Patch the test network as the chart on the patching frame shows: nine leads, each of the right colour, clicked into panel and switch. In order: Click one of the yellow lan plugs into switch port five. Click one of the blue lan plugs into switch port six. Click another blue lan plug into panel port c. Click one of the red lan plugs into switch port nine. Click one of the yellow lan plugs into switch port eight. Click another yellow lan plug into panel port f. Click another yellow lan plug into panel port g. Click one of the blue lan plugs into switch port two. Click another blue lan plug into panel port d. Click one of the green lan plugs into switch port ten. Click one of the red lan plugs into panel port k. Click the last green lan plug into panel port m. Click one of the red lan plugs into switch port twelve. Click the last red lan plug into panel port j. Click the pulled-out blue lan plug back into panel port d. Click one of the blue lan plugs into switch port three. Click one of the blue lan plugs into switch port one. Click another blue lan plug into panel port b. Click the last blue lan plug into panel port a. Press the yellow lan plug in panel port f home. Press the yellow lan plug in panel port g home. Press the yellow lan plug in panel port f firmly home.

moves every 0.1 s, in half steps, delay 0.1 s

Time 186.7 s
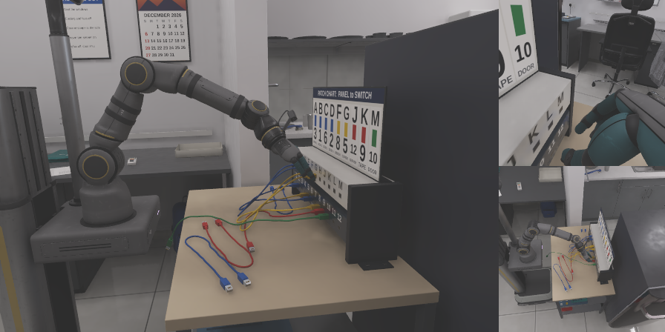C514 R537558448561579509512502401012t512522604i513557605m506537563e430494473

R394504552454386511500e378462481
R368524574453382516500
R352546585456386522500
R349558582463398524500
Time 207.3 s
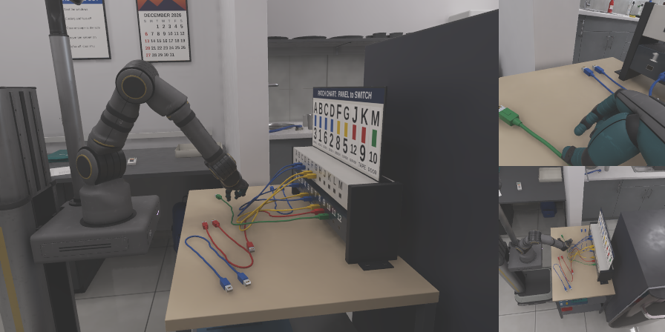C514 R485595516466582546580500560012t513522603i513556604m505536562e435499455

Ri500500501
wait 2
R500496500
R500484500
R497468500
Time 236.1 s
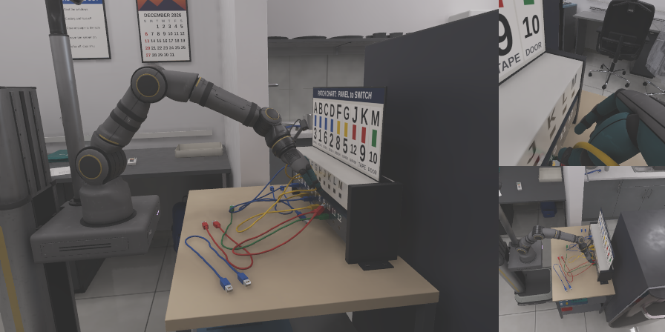C514 R543567451557581509506507400013t515521605i513557605m506536562e439500467

hold
hold
hold
R489498499
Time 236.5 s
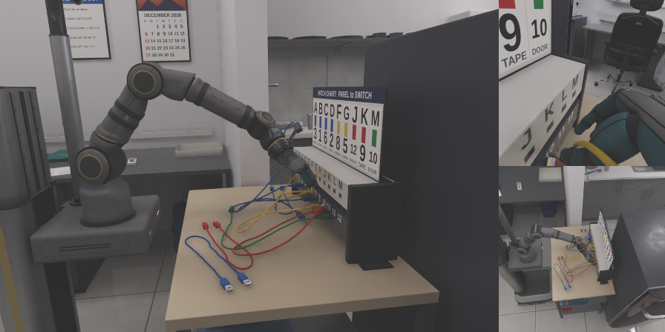C514 R542567451557581508511502401012t513522605i513556605m506536562e438499468

R474494501
R454492502
R437492504500500503500
R427494507500498506500
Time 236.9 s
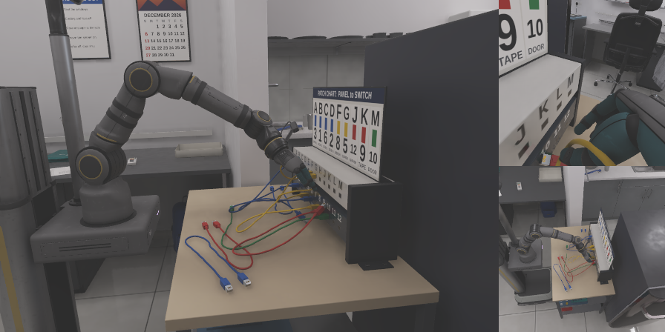C514 R538566451558581508511502401012t513522605i513556605m506536562e435497468

R423496511498500510500
R422498517498500513500
R423500521496500517500
R424504526496498520500
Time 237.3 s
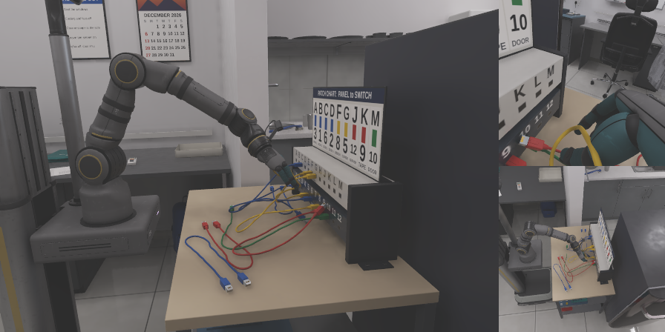C514 R527566453555583508512502401012t513522605i513556605m506536562e426492469

R426506527497500521500
R427502529497500524500
R428494527495500525500
R437476522495500528500
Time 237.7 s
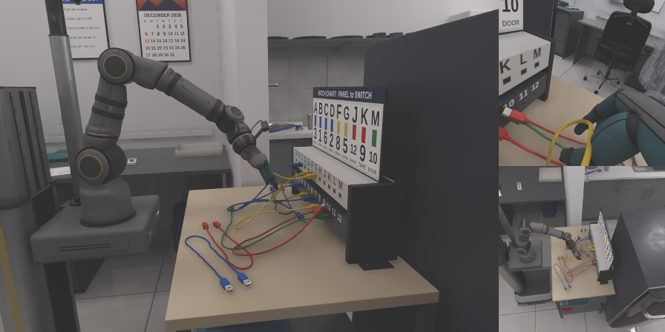C514 R513566458544589506512501401012t513522605i513556605m506536562e417488471

R446460517495498528500
R462448511498500525500
R475446505499500520500
R487456500500500516500
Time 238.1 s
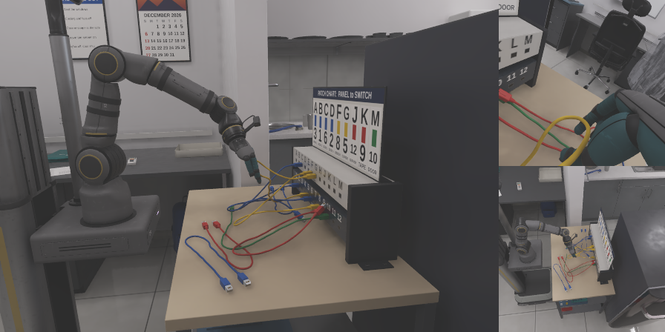C514 R504561460532595504512500401012t513522605i513556605m506536562e412487472

R494466500499500511500
R499480498
hold
hold
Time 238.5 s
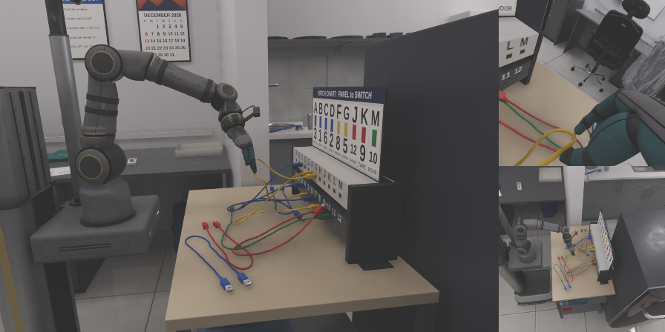C514 R503556461526596504512501401012t513522605i513556605m506536562e411487472

R502498499
hold
hold
hold
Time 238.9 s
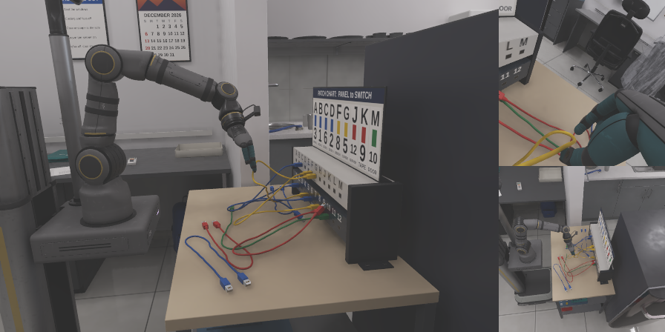C514 R503555460526597504512501401012t513522605i513556605m506536562e411487472

hold
hold
hold
hold
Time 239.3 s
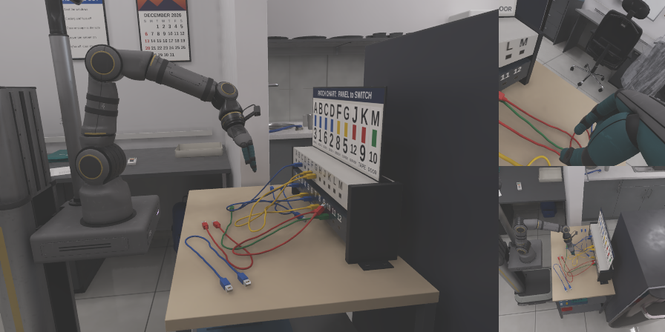C514 R503555460526597504512501401012t513522605i513556605m506536562e411487472

hold
hold
hold
hold
R511506491501494492500t500499500i500501500
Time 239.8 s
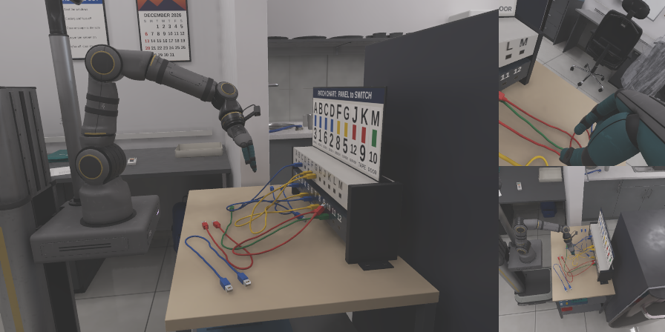C514 R503555460526597504512501401012t513522605i513556605m506536562e411487472

R523516483501488480500
R541528468507478462500
R556538457511470448500
R556538457514470449500
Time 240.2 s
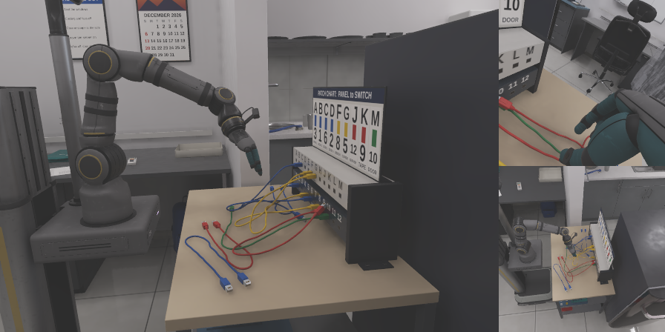C514 R509558457540591509521500402013t513521605i513557605m506536562e410487471

R548536464513472454500
R540530470513476463500
R537528473513478465500
R535528473512480468500
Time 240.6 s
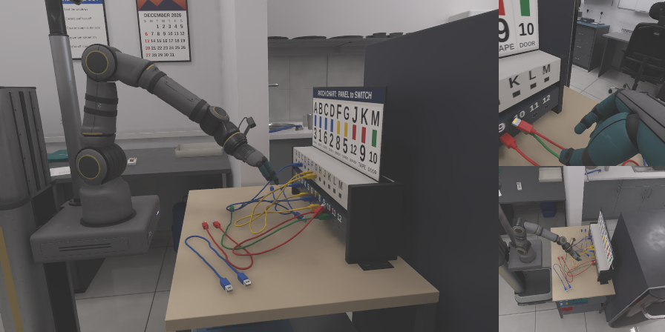C514 R516562452557580519533499406013t513521605i513557605m506536562e411487470

R532530475513482473500
R531530478514482477500
R531530481514482477500
R533528483514482477500e538518440
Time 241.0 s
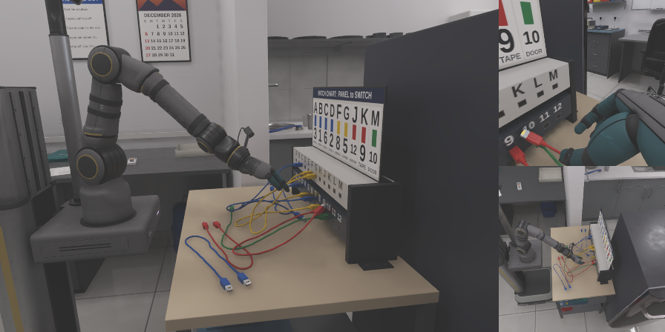C514 R521567448565569530542500409013t513521605i513557605m506536562e416488467

R541532483515482474500e545528424
R557540483515482474500e558542408
R562546489513486478500e563550414
R559542494
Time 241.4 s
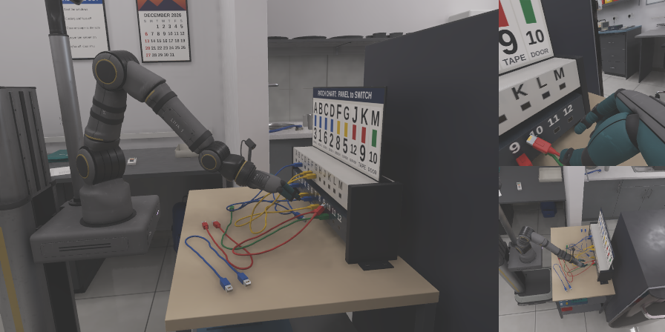C514 R528572446570558541550500414013t513521605i513557605m506536562e423492457

R541530499
R524518500502498496500
hold
hold
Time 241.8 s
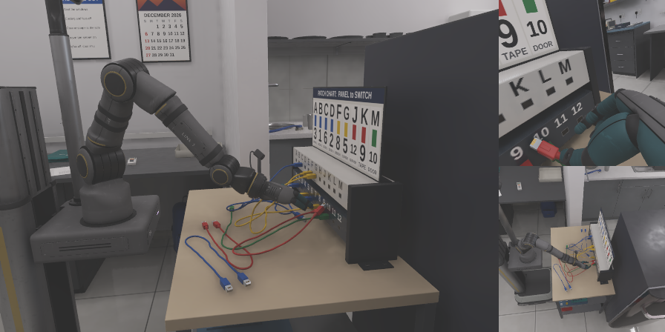C514 R535577445572554545553500415013t513521605i513557605m506536562e430498449

hold
hold
R509502508
R520504514
R534510524500498500500
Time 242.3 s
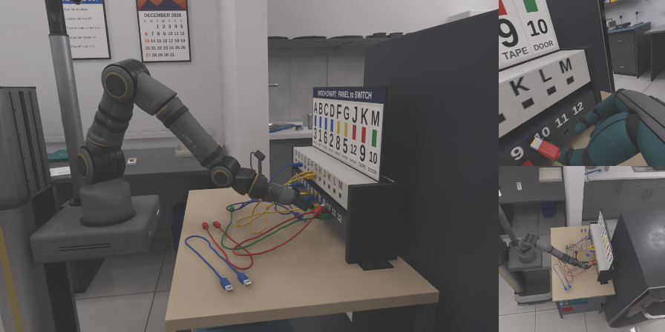C514 R535577446572553545553500415013t513521605i513557605m506536562e431499448

R545514530
R545520530500496500500
R538524526
R524526516
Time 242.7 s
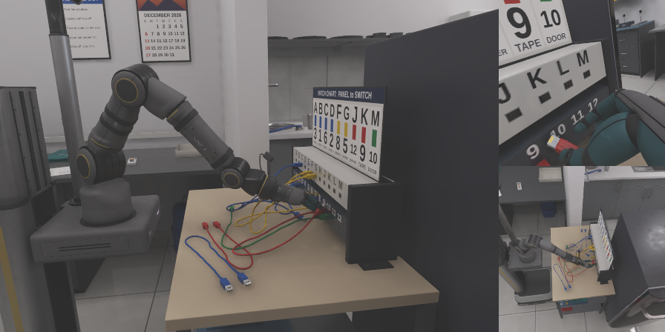C514 R542579450571553546554500416013t513521605i513557605m506536562e436502449

R512524508
hold
hold
hold
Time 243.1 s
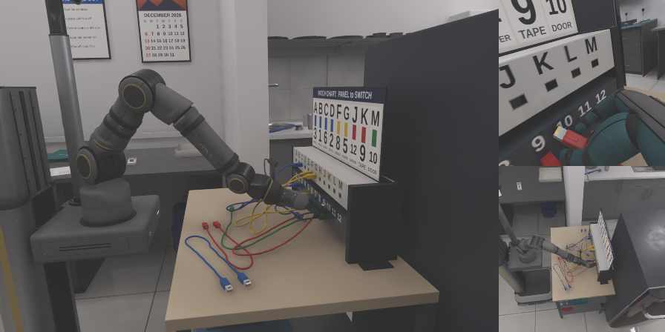C514 R544583452571553546555500416013t513521605i513557605m506536562e440505449

hold
R502502499500498500500t500504500i500497500
R502502499500494500500t500506500i500495500
R503502497500492500500t500506500i500495500
R500500497500490500500t500506500i500495500
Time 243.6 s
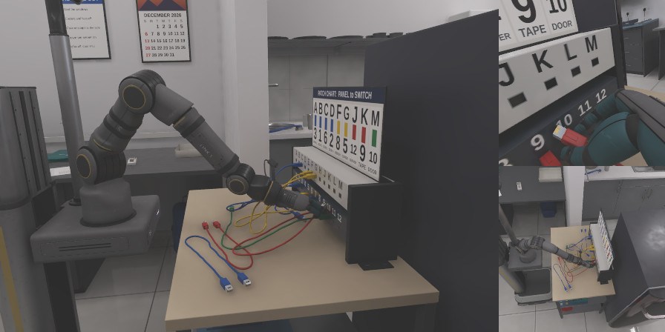C514 R544583451570553547556500417007t513525605i513554605m506536562e440505448

R502500499t500506500i501495500
Rt500503499i500497499
Rt500507497i501493497m500500499
Rt501511496i502489496m500500497
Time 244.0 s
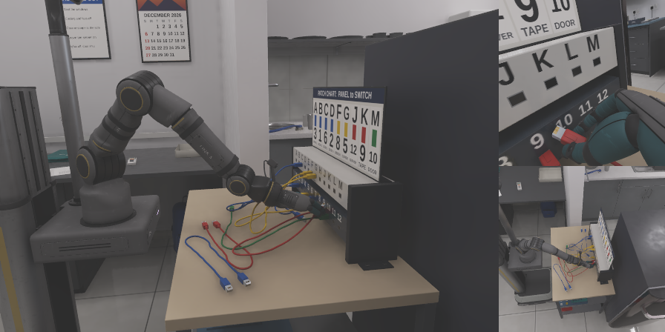C514 R544583451568554550559500419004t513527605i513552606m506536562e439506446

Rt501511496
Rm500500497
Rm500500497
R497496500498502501500t501513496i502486495
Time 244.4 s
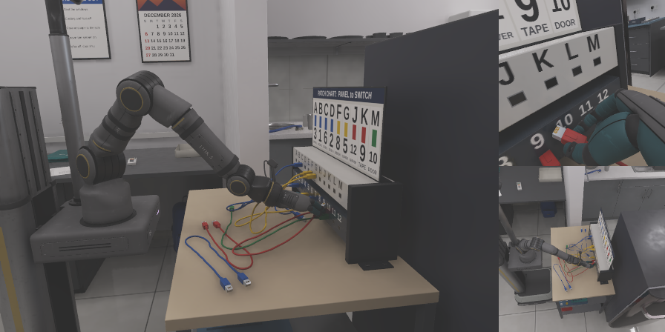C514 R544583451568553550559500419003t513529604i514551605m506536559e439506446

R487488498497510505500t501514496m500500497
R479478497494520511500t501514495
R473466497490532519500m500500497
R472456495485540526500
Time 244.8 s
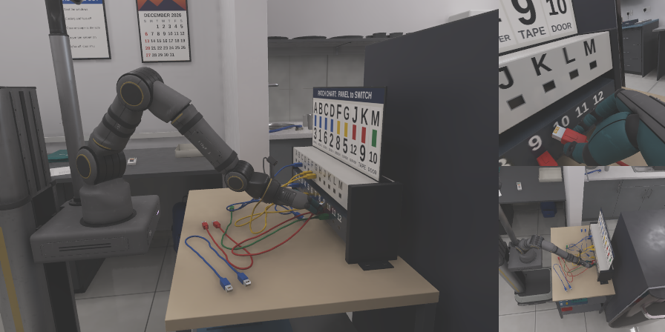C514 R542582451569557544554500416002t513529604i514551605m506537555e438504449

R479450497487542527500
R487450500490538525500i501485494m500501499
R495452504493536522500
R501454504493534522500
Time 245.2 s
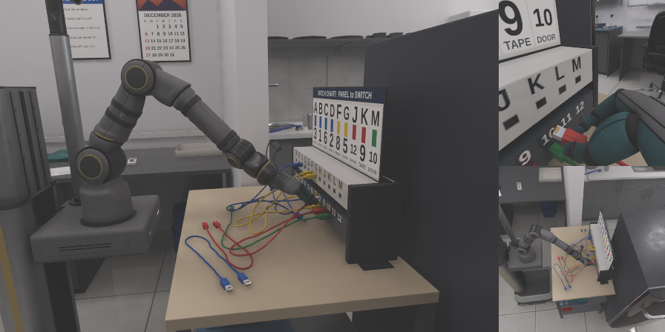C514 R539575449568569525534500406002t513529604i513551605m506537553e435497467

R505456506494534526500
R508460506497530527500
R508470506500524524500
R507480505499516517500
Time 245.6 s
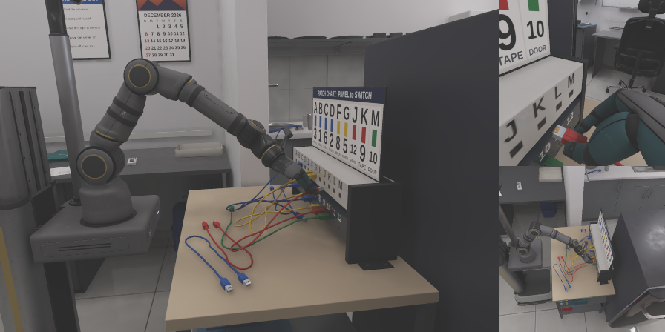C514 R540568449562577511517500401003t513529604i513551605m506537553e435496472

hold
R503494503
hold
hold
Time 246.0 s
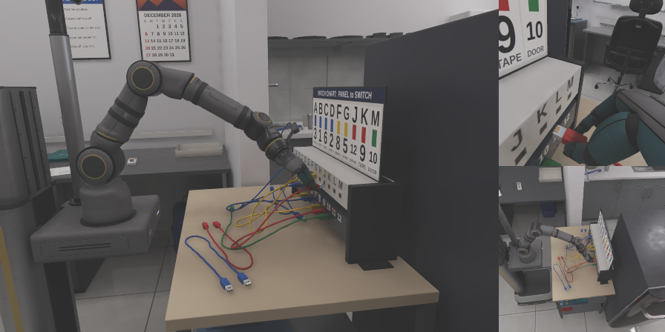C514 R540567450558581507512500401003t513529604i513551605m506537553e436497472

hold
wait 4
R502500499501500502500
R503502497505500506500
R507502496509502511500
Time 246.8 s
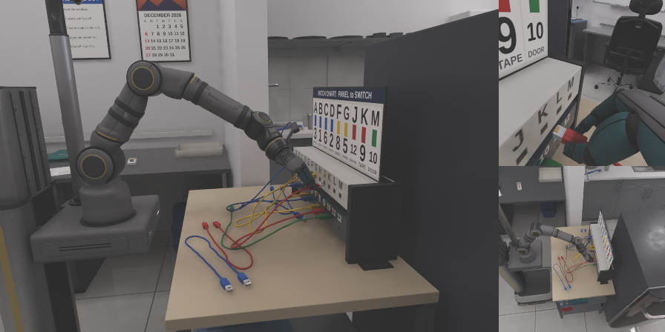C514 R540566450558581507512500401003t513529604i513551605m506537553e436497472

R510502497512502514500
R511502498512502516500
R513502500512500516500
R511502501512500516500
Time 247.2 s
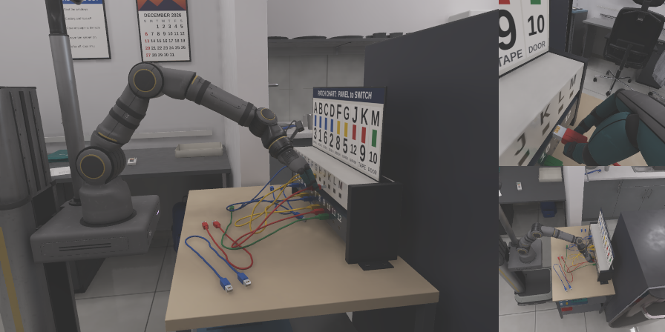C514 R541567450553584511511506401003t513529604i513551605m506537553e438499470

R511502498509500511500
R511500501
R511500501
R513498502501500502500
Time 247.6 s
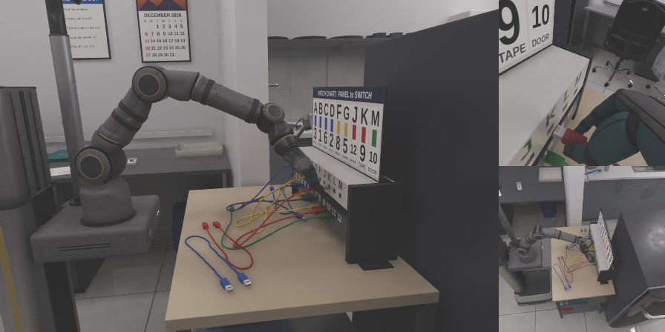C514 R543567450547587515510512401003t513529604i513551605m506537553e441501468

R511498501503504500500
R508500501504506502500
R507500502506510500500
R508500503507510502500
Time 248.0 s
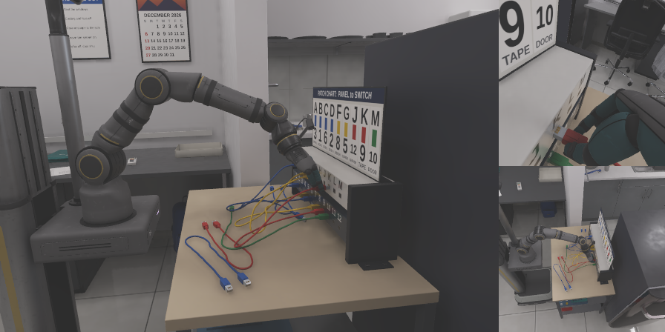C514 R544567450547587516509513401003t512529604i513551605m506537553e442502468

R510500502504510502500
R510500502504508502500t504514496
R510500502504508502500
R511500504
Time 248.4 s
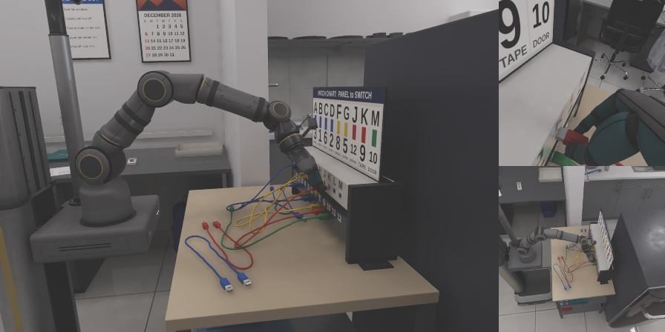C514 R545567450547587516503516401003t511529604i513551605m506537553e445504468

hold
hold
hold
hold
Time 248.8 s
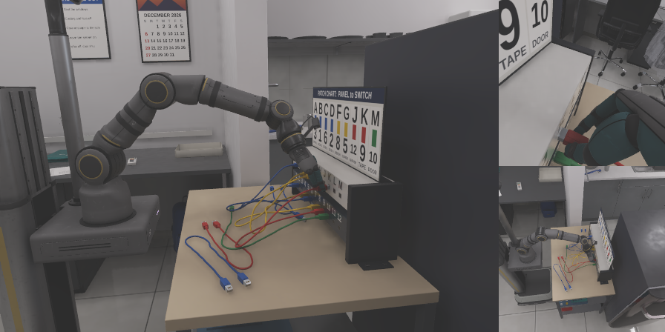C514 R546567451547587516501517402003t511529604i513551605m506537553e445505468

R507500502502502499500t506523489i504477489
R507500502503504500500t508535480i508467480
R510500502506506500500t508536478i508465477
R511498504506508500500t509535479i508464477
R513500502506508500500
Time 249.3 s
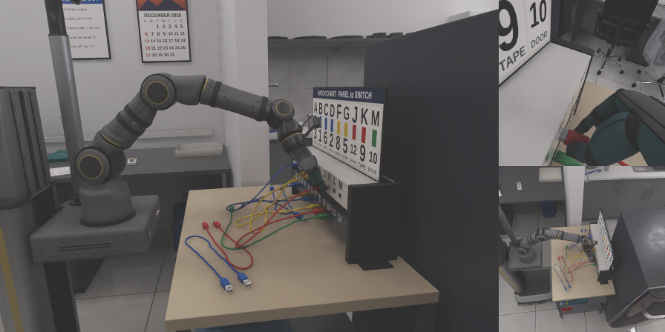C514 R546567451547587516498519402001t510531604i513551605m506537553e446505468

R515500505506508500500
R517500504507508502500
R518500506507508502500
R521500506507510502500
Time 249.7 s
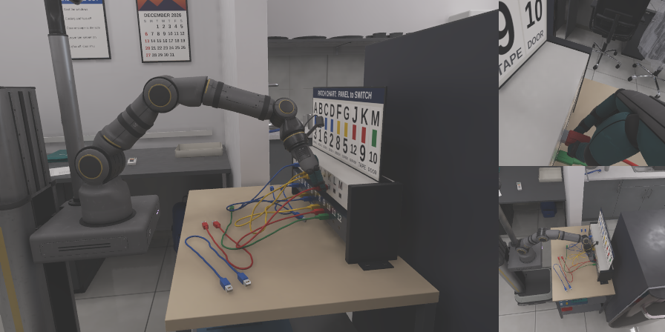C514 R547567451546587516493522403000t509531603i513551605m506537553e447507468

R521502509506510500500
R521502509506510500500t514534479
R521504509506508500500
R521504509506506500500t511534480i508464477
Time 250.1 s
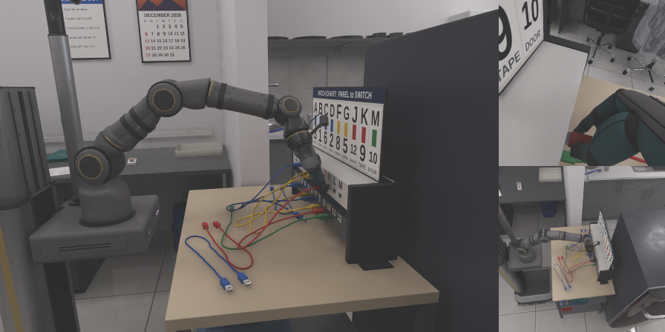C514 R548567451546587516487524404000t506532603i513551605m506537553e450510468

R521504509504504499500
hold
hold
R511504509
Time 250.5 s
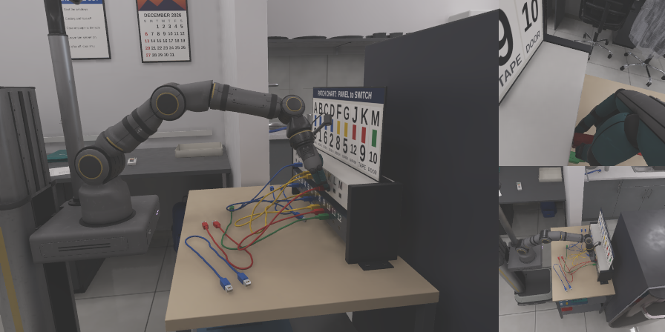C514 R549566451547587516484526405000t501535601i514551605m506537553e452512468

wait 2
R504504507t509517493i503480491
R498504507t500499500i500499500
R497504505i499501500
R495504504497496497500t499498500i498500499
